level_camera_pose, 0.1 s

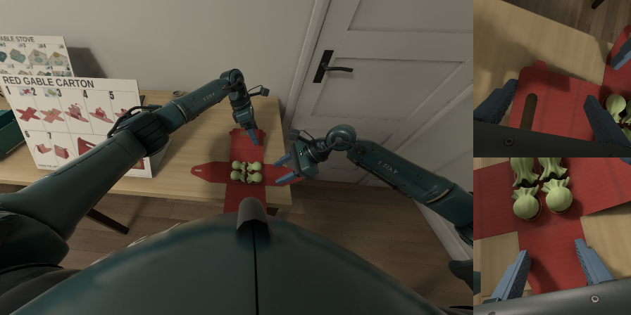R 144 444 303, -58 81 4, 6 0 100, 59. L 72 410 455, 42 89 -18, -7 -17 -98, 87. Base. Head 5 50. Camera 460, 0 77 64, 100 0 0
R536611326442581504506500600059 L518603364542589482493483402087 B500500500 E500500

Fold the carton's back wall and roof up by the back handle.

R536612326442581504506500600059 L518597362542590485493487401068 E499500
